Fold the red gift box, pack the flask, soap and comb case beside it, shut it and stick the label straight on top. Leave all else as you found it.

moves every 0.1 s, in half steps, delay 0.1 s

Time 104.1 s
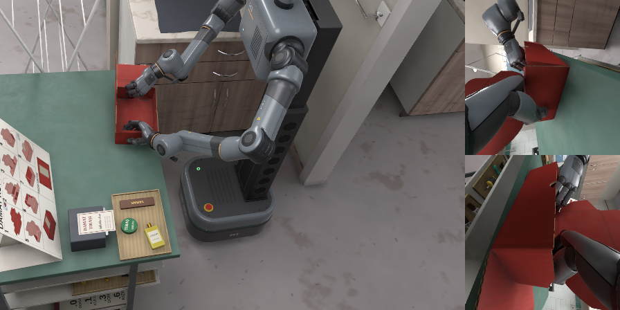C553 R479886591428568511474488404000t507539622i523547623m506545563r486543557e567839681 L486886534425566504504511401008t517454622i526429624m506430624r485430621e583798478

L499502491511514504500t503479490i500507499m500509497
L500502494509514503500i500506499
L503502497508512503500m500508497
Li500505499m500507497
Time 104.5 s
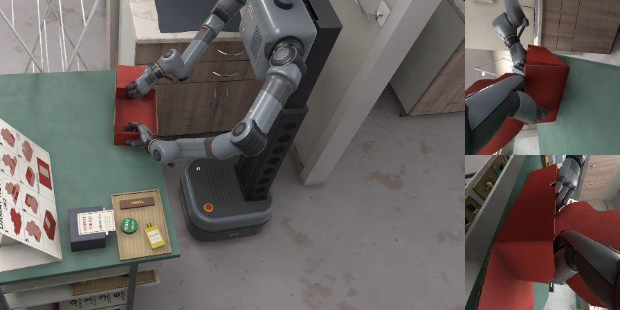C553 R480886591428568511474488404000t507539621i523547623m506545563r486543557e567839681 L486887533425565512498516401008t517455622i526430624m506431624r485430620e578794479

hold
hold
L504500501499502502500t502487495i500502500m500504499r500501500
L503502503494496500500t500499500i500501500m500501500r500501500
L502502505491494501500t500501500i500499500m500499500r500499500
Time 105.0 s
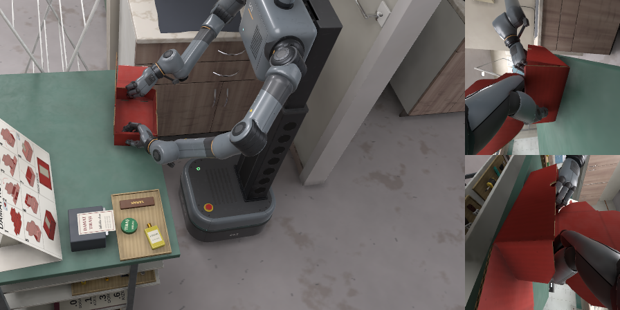C553 R479886591428568511474488404000t507539621i523547623m506545563r486543557e567839681 L486886533425566508501513401008t517455622i526430624m506431625r485430621e580795479

L501502504489492500500t500502500i500499500m500499500r500498500
L501504504488490498500t500502500i500498500m500498500r500497500
L500504506488490498500t500503500i500497500m500498500r500497500
L498504506491492497500t500511500i501495500m500496499r500496500
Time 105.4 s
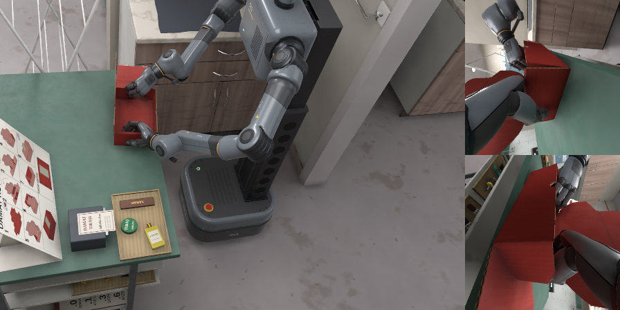C553 R479886591428568511474488404000t507539621i523547623m506545563r486543557e567839681 L486887533426567497508505400013t516458623i526428624m506429625r485428621e588803479

L499504504493494495500t500519500r500498500
L499506504495494496500t500517500i500497500m500498500r500500501
L499506502495494496500t500510501i500498501r500503500
L499506504496494494500t500502501r500504500
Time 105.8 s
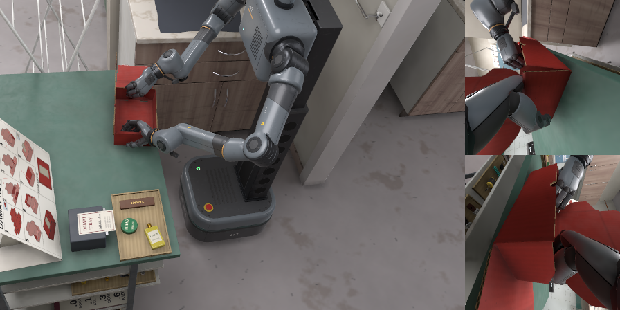C553 R479886591428568511474488404000t507539621i523547623m506545563r486543557e567839681 L486888534428569491513500401033t516473623i526423624m506425624r485425621e591809481

L499504504496494494500r500504500
L499504502m500501500r500503500
hold
Li500501500
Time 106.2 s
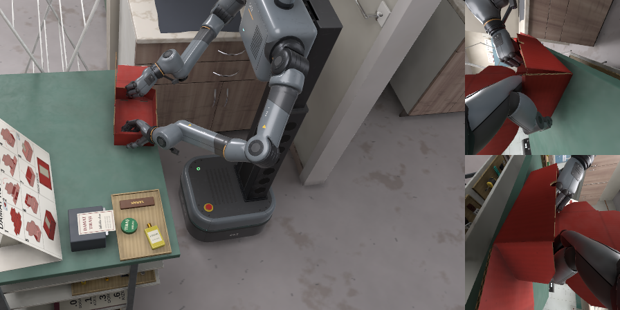C553 R479886591428568511474488404000t507539621i523547623m506545563r486543557e567839681 L486889534431571487516497401036t516475624i526421625m506425625r485430621e593813483

Lm500501500r500501500
Li500502500
hold
Lm500501500r500502500
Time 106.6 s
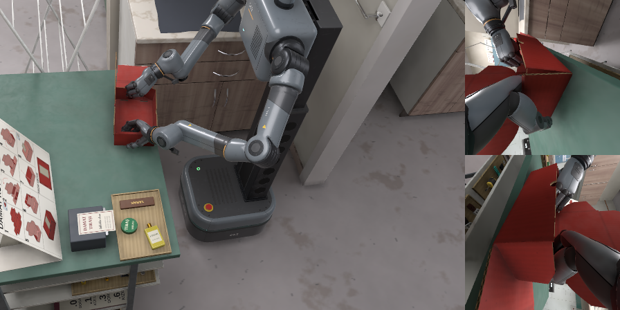C553 R479886591428568511474488404000t507539621i523547623m506545563r486543557e567839681 L486889534431571487516497401035t516475624i526422625m506425625r485430621e594813483

Li500501499
Li500501499
hold
Lt500497500
L498502499t500495500i500500501r500501500
L497502501499500496500
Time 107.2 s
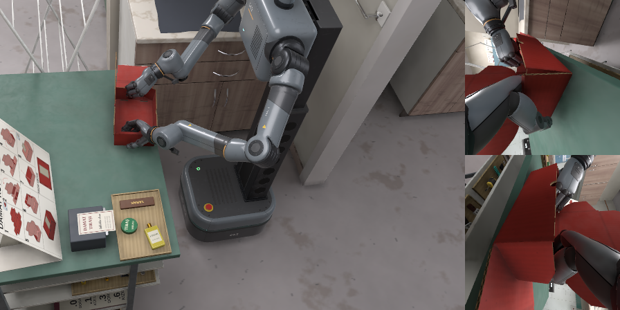C553 R479886591428568511474488404000t507539621i523547623m506545563r486543557e567839681 L486889534431571487516497401034t517474624i526422624m506426625r485431621e593813483

L499500504500500494500t500496500
L497500503t500496500
L497502501501498496500t500496500
L499502502502498494500t500496500
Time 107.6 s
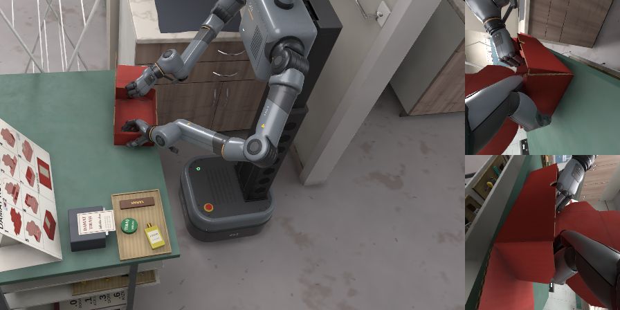C553 R479886591428568511474488404000t507539621i523547623m506545563r486543557e567839681 L486889535433573487516497401029t517469624i526422625m506426625r485431621e592812482

Lt500496500
Lt500496500
Lt500496500
Lt501491497i499508499m500503500
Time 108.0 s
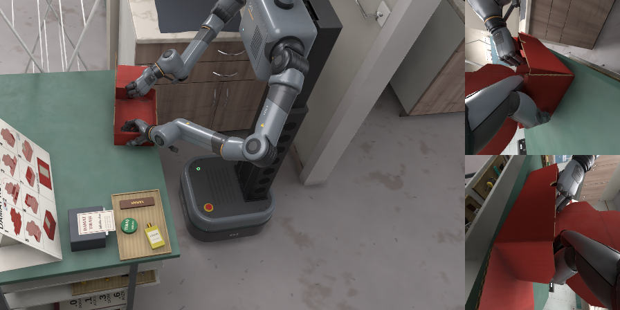C553 R479886591428568511474488404000t507539621i523547623m506545563r486543557e567839681 L486889535435575487517497402025t516465624i526422625m506426625r485431621e591812482

Lt503481492i499514497m500507498
Lt504473487i499518496m500509497r500501499
L497498501500502500500t503477489i499513497r500502499
L499496504502502501500t502481491i499509498m500506499r501508498
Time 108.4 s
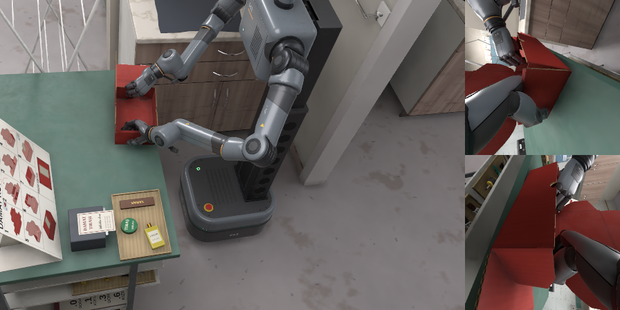C553 R479886591428568511474488404000t507539622i523547623m506545563r486543557e567839681 L486890534435575487517497401007t517455620i525433623m506432623r485432621e591811482

L499494504504502501500
L501496503504504501500t502484493i500507498m500504499
L499496502504504501500t503481491i500507498m500504499r500507498
L499496502504504501500r500506498
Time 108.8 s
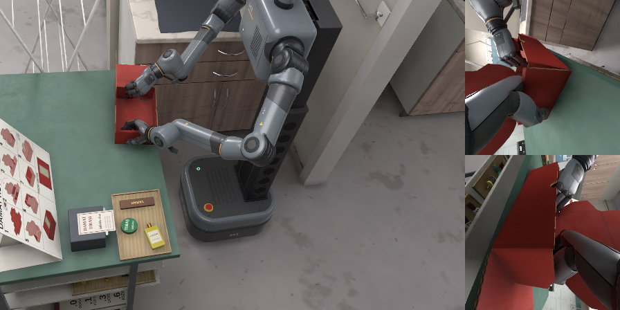C553 R479886591428568511474488404000t507538622i523547623m506545563r486543557e567839681 L486889535435575489515498401006t517456621i525434623m506433623r486434621e590809482

L502496501504504501500t503480490i500508498m500505498r500507498
L502494501506504502500
hold
L500496500504502501500t503479491m500504499
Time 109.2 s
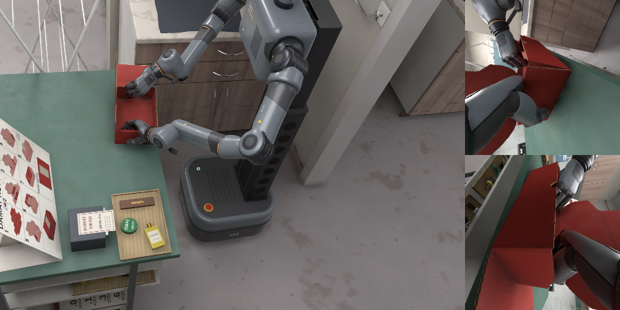C553 R479886591428568511474488404000t507538622i523547623m506545563r486543557e567839681 L486889535435575491514500401006t517456621i525435623m506434623r486434621e587805480

hold
hold
Lm500505498
Lt502480490r501508498
R500500500500500500500 Li500507498
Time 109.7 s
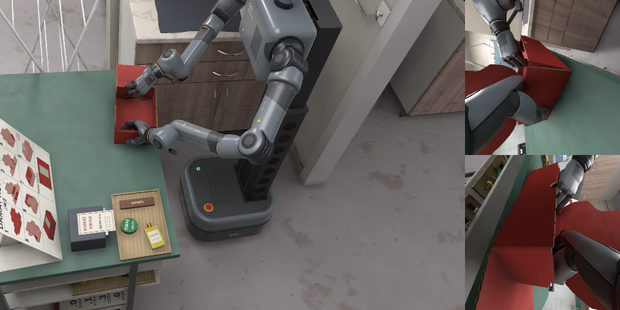C553 R479886591428568511474488404000t507538622i523547623m506545563r486543557e567839681 L485889534435575492513501401005t517456622i525434623m506434623r486434621e586804480

hold
Lr500507498
L503498503504502501500
Rt508522492i498481489
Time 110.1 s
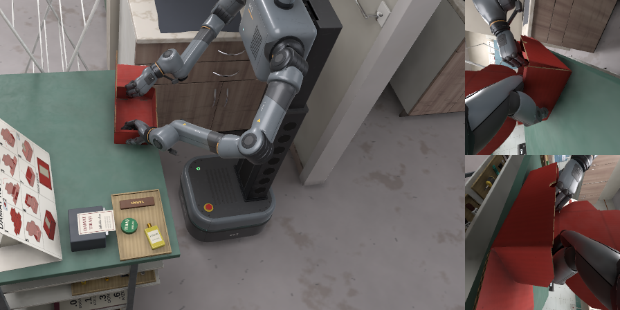C553 R479886591428568511474487404000t507539622i523547623m506545563r486543557e568839681 L485889534435575492513501401005t517456622i525434623m506434623r486434621e586804480

Rt503510497i499492496 L502504501
Rt500499500i500501500 L503512499
Rt500499500 L503514499
Rt500499500i500502500 L503516497t502481491
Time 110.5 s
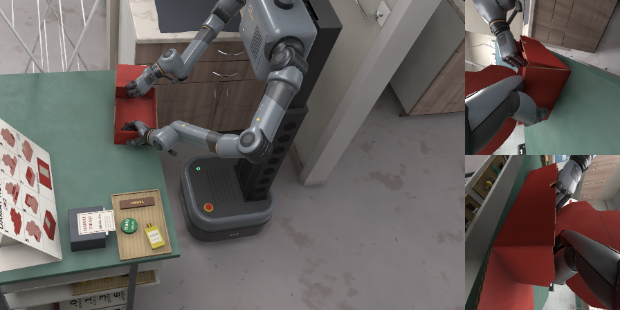C553 R479886591428568511474488404000t506536622i524548623m506545563r486543557e567839681 L485889534435575493513502401004t517455621i525435623m506434623r486434621e585803480

Rt501499500i500502500 Li500506499r500507497
R499500497t501496500i500506500m500500501
R499490496t505489501i501515501m500499505r500499504
R503474492503498499500t506484501i502518502m500498507r500497506 Li500506498r500508497
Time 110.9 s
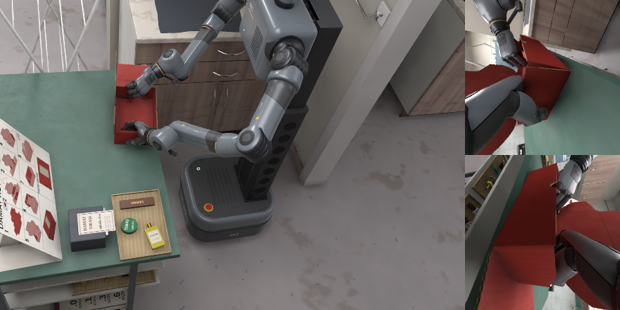C553 R479886591428568511474488404000t506534622i524552623m506545564r486543557e567839681 L485890534435576493513502401004t516455621i525435624m506434623r486434621e584802480

R507460492505498498500t508484500m500499508r500498507 Li500506498
R511452493508496496500t508492501m500500506r500499505 Li500506498
R514448497511492493500t505501501i500503500m500501504r500500504
R518450502514490490500t502505501
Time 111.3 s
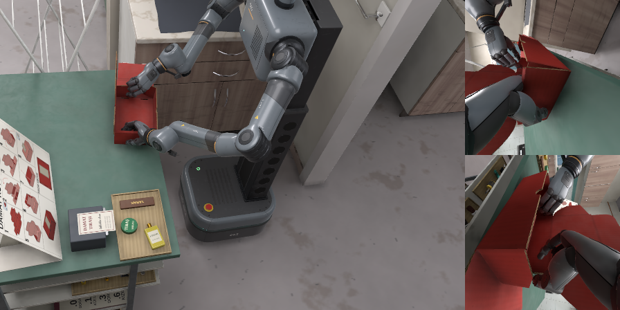C553 R482875590429569512477494403021t517519623i525568625m506544573r487540565e561835686 L485890534435576494512503401004t516455621i525435623m506434623r486434621e583801480

R514468503512492491500
Rm500500501
Lt503482491
R498500499
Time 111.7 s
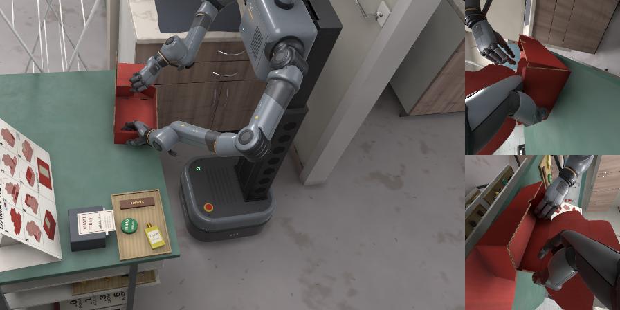C553 R484871591431571513481500402017t517523624i526569625m506544575r487540566e556831688 L485890534435576494512503401004t516455621i525435623m506434623r486434621e583801480

Li500505499
Lt503482492i500505499
R500500500 Li500505499
R503498499 Li500506499
Lt503481491i500507498m500506498
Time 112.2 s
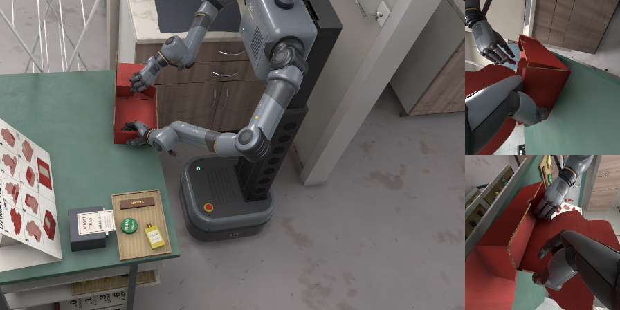C553 R484871591431571514480500402017t517523624i526569625m506544575r487540566e557831688 L485890535435576494512503401005t516455621i525435623m506434623r486434621e583801480

Li500507498
Li500507498
Li500506498
L498502499500500500500i500506498
Li500506498
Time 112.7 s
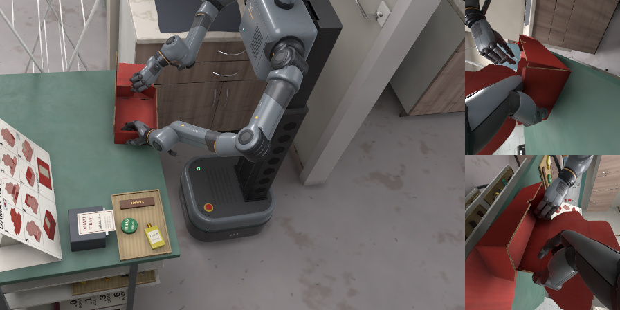C553 R484871591431571514480500402017t517523624i526569625m506544575r487540566e557831688 L485890535435576494512503401004t516456621i525435623m506434623r486434621e583801480

Lt503481492i500506499
Li500507499
Li500507498
L500500500500500500500t503481491i500508498m500507498r500508497
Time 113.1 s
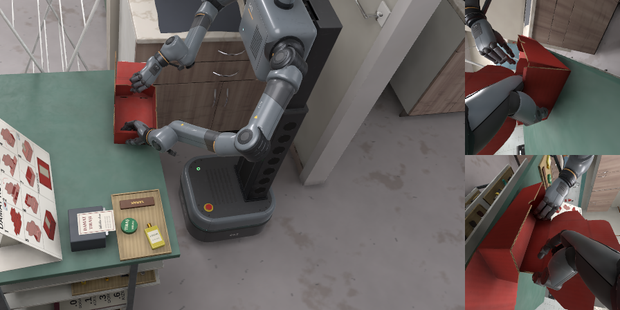C553 R484871591431571514480500402017t517523624i526569625m506544575r487540566e557831688 L485889535435576494512502401004t516455622i525435624m506434623r486435620e583801480

Lt503480491i500508498
Li500508498
Li500508498
hold
Lt502486494i500506498m500505498r500505498
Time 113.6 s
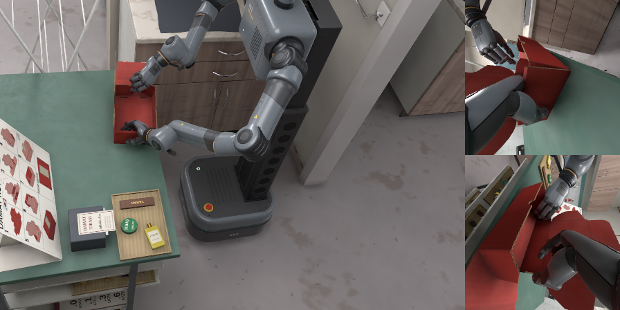C553 R484871590431571514480500402017t517523624i526569625m506544575r487540566e557831688 L485889535436576494512502401004t517455622i525435624m506434624r486435620e582801480

Lt500496499i500502500m500501500r500502500
Lt500501500i500499500m500499500r500499500
Lt500501500i500499500m500499500r500498500
Lt500501500i500498500m500498500r500498500
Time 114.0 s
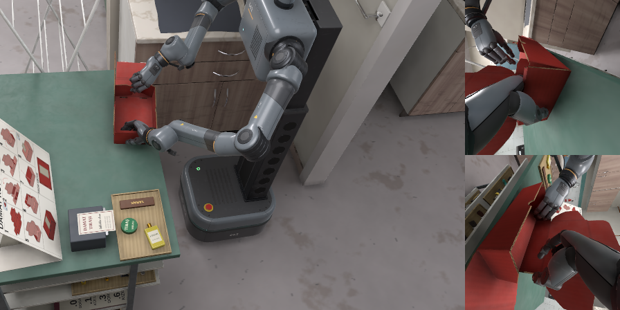C553 R484871591431571514480500402017t517523624i526569625m506544575r487540566e557831688 L485889535436576494512502401008t516457623i525434624m506433624r486433621e583801480

Lt500501500i500498500m500498500r500498500
Lt500501499i500498500
Li500500499
Li500502500m500502500r500501500
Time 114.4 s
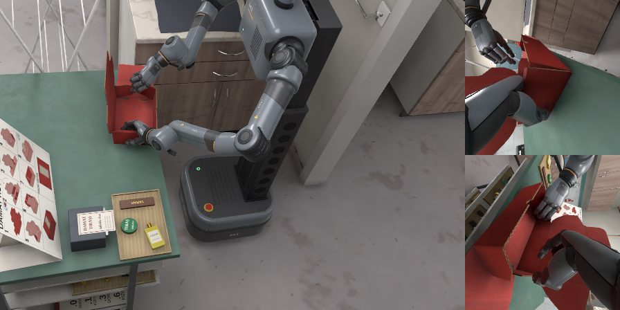C553 R484871591431571514480500402017t517523624i526569625m506544575r487540566e557831688 L485889535435576494512502401011t516459622i525432624m506431624r485431621e583801480

Li500503500m500503500r500503500
L500504500i500504500m500504499r500504500
L503514497499500502500i500504500m500504500r500504499
L507524494499500504500r500504499
